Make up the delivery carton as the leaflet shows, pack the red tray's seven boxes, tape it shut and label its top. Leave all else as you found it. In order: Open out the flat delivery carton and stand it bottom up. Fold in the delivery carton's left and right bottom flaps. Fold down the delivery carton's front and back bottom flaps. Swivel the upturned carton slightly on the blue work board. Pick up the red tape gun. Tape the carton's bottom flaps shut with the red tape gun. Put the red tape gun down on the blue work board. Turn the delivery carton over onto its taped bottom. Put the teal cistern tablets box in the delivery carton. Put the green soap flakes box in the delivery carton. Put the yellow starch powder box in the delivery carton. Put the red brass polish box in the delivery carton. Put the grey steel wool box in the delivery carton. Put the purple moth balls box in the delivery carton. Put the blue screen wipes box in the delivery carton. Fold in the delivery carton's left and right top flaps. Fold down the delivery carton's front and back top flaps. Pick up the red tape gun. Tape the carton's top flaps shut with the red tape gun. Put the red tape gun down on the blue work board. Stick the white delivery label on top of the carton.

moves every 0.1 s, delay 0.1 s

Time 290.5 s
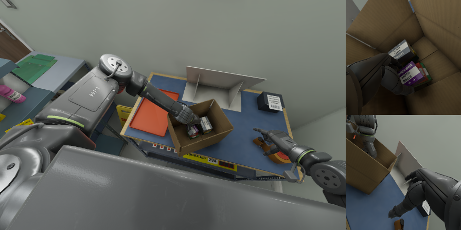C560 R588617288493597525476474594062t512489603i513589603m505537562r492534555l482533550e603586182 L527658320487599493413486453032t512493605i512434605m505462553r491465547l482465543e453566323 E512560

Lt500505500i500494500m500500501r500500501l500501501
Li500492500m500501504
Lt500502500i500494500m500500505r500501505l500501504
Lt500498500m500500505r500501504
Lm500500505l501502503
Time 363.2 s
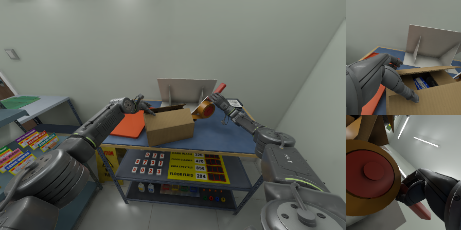C533 R561581423466492594431434469016t513523604i518552605m504552605r490551602l477550591e585578319 L470587392568567530539503408080t515510603i518410604m504411605r489410602l476412586e437564282 E472533

L504503484501495500500l500501501e472497494
L507502480500494500500t497501499
L508502477500493500500t496501499
L510501476500492500500
L510501476500492500500t496502499
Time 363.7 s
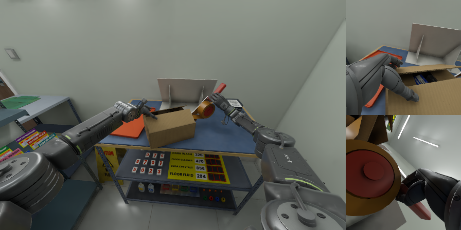C533 R561581423466492594431434469016t513523604i518552605m504552605r490551602l477550591e585578319 L472588385564567538548504412080t514509603i518410604m504411605r489409602l476411585e425561278 E472533

L510500477500492500500t495502499
L509500479500493500500r500502500
L508500483500495499500
L505500488500497499500t496502499
Ll500503502
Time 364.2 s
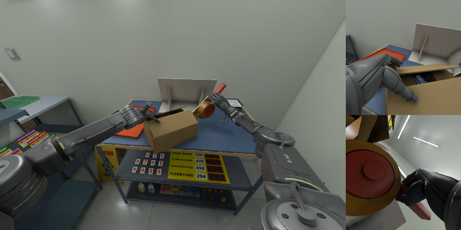C533 R561581423466492594431434469016t513523604i518552605m504552605r490551602l477550591e585578319 L476588378560567544556504417080t513510603i518410604m504411605r489410602l476411585e420561276 E472533

Lt497501499
Lt497500499r500501501
Lt497499499
Lt496499499
Lt498498500r501502501
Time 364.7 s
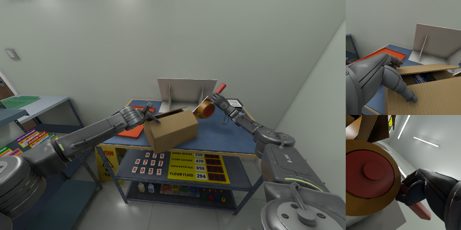C533 R561581423466492594431434469016t513523604i518552605m504552605r490551602l477550591e585578319 L476588378560567544556504417080t512510602i518410604m504411605r489409602l476411585e420561276 E472533

L501500498t499498500l501503502
Lt497496501
Lt499497501
Lt497497501
Lt498497500
L501498498r500501500
R498498496500499500500 L501488498t501498500
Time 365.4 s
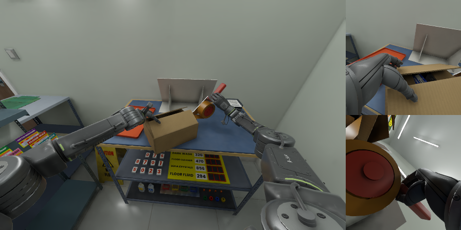C533 R561581423466492594431434469016t513523604i518552605m504552605r490551602l477550591e585578319 L476588378560567544556503417080t512509602i518410604m504411605r490410603l476412586e420561276 E472533

R498498495 L501480496500500503500t498497500r499501500e503484501
R497497494500499500500 L501481492497499513500t499498501r499500500
R497497494499499500500 L501489488495498521500t500498500r500499500l500499499
R497497494499498500500l500497499 L501502490495499518500t501502501l499498499
R498498494 L500512494t502504501
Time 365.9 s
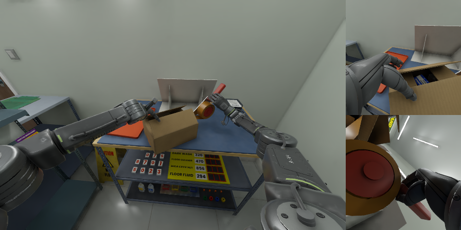C533 R560582422465493593431435469016t513523604i518552605m504552605r490551602l477550591e586577318 L476584375546579541556510418080t512507603i518410604m504411605r490410603l477415587e422553277 E472533

L500522497
L499528498t500502500
L499529498t497501499r499500500e503515502
R498498498 L500526498t495501499e503513502
L500518499t494504498e503509501
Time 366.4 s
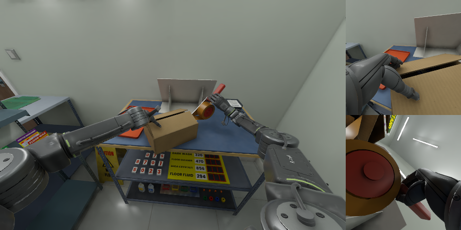C533 R560582422464493593431435468016t513523604i518552605m504552605r490551602l477550591e587577319 L476594375544580540556511418080t517509604i518410604m504411605r492410602l476412586e423557278 E472533

Lt493503499
Lt492502499r497500500
Lt491502499r496500500
L500506499t490502498
Lt489502498r495500500
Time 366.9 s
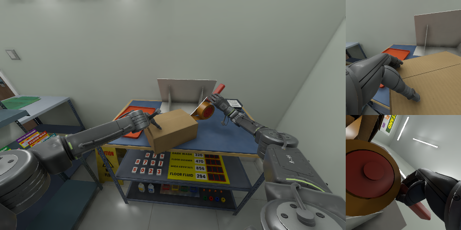C533 R560582422464493593431435468016t513523604i518552605m504552605r490551602l477550591e586577319 L476595375544580540556511418080t517510603i518410604m504411605r492410602l476412586e423558278 E472533

Lt489502498
R500497498m500493497l502496499 Lt487501498r495501500
Lt489501498r494501501
hold
Lt490501498r494502501
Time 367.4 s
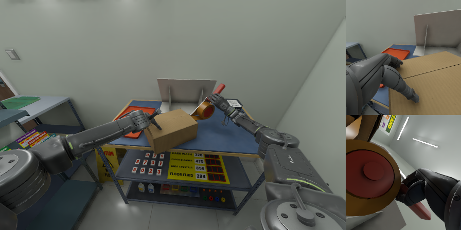C533 R560582422464493593432435468016t513523604i518552605m503552605r490551602l478550591e587577319 L476595375544580540556511418080t515510603i518410604m504411605r491409601l476412586e423558278 E472533

Lt492502498r494502501
hold
Lt495502499
Lt495501499r494502501
L498505499t497501499e502511501
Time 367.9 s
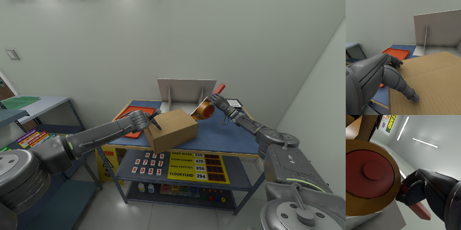C533 R560582421464493593431435468016t513523605i518552605m503552605r490551602l477550591e587577319 L476595375544580540556511418080t515511603i518410604m504411605r490409602l476412586e423558278 E472533

Lt495501499r494502501e502527500
Lt496501499e504541499
Lr494503501e508548498
Lt495500499e512547497
Lt494499499r495503501e517547496
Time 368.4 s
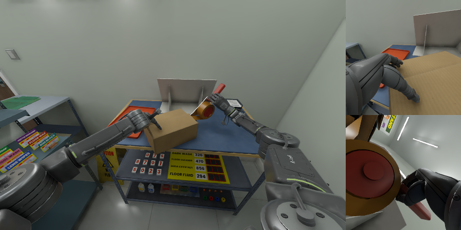C533 R560581421464493593431435468016t513523605i518552605m503552605r490551602l477550591e587577318 L476595375544580540555511417080t516511602i518410604m504411605r489409602l476412586e424572277 E472533

R499498498 L499505499t494499500e523546495
Lr496503501e528543495
L498506499e527536495
L497506499t495498500r497504501e519523496
Le511512498
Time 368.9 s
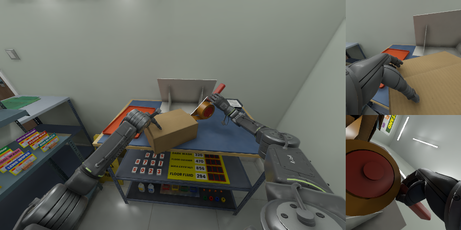C533 R560581421464493593431435468016t513523605i518552605m503552605r490551602l477550591e587577318 L476595375544580540555511417080t516511603i518410604m504411605r489409602l476412586e433588276 E472533

Lt494498500
Lr497504501
L498506499t494497500r497504501
Lt494496500
hold
Lr496505501
Lt494495501
hold
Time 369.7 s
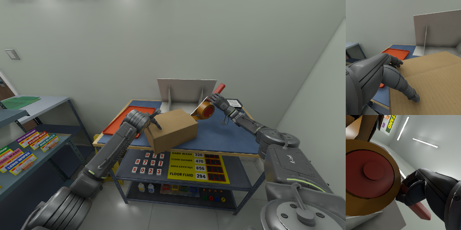C533 R560581421464493593431435468016t513523605i518552605m503552605r490551602l477550591e587577318 L476595375544580540555511417080t517511602i518410604m504411605r489409601l476412586e434589275 E472533

L498505499500499500500r497506502
Rm500494498l500497499 L498506499502499500500t494494501e498501499
L499507499503499501500e495500499
Le496500499
Lr497506502
hold
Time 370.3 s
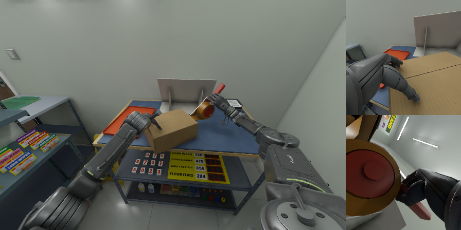C533 R560581422464493593431435468016t513523604i518552605m503552605r490551602l477550591e587577319 L476595375543580542556514418080t516511602i518410604m504411605r490409602l476412586e433589275 E472533

Lt494495501r496507503
hold
R498499498
R493502497499500501500 Lr497507502
R489504495498501504500
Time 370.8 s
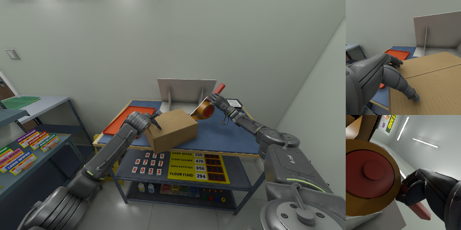C533 R559582421464493593432434468016t513523604i518552605m503552605r490551602l477550591e587577318 L476595375543580543556514418080t516511602i518410604m504411605r489409603l476412586e432589275 E472533

R489504494495501509500 Lt494495500
R491501495493501515500 Lr497507501
R494499496491500519500i499488495r501495498l502495499
R494497497490500520500t506539481i499490497m501495499e504502496 Lt494495501
R495495497491500519500t509539481i499493498m500496499l501494498e504500496 L498505499
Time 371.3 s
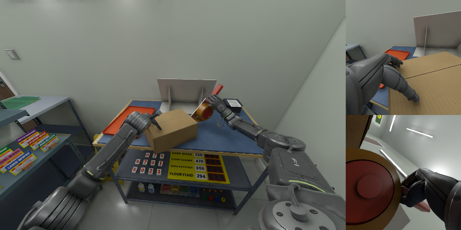C533 R556583420466495594446419477017t506520604i517547604m503551605r491554602l478555592e590579315 L476595375543580543556514418080t516511602i518410604m504411605r489409602l476412586e432589275 E472533

R496492497492500517500t511540481i499495498m500497499r500495498 Lr497508502
R497489497t513541481i500496498l499492498
R497485497497500507500t516541481i500497499r500495498l497493499
R497482498i500498499
R498481498t518541480l496492499 Lr498508502
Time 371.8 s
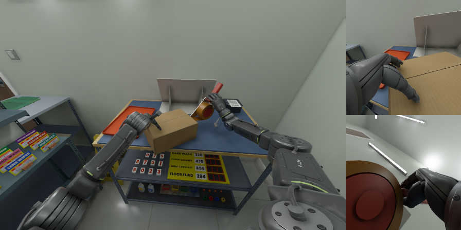C533 R556579419467497594458411482017t503520604i517546604m504552605r491556602l479559592e593577314 L476595375543580543556514418080t516511602i518410604m504411605r489409602l476412586e432589275 E472533

R498481498t519541480r499495498l495492499
R498483498500500500500t520542479
R498488498503500494500t520542479l494492499
R499493499506500487500t521542479r499495499
R499494499509499482500l494492499
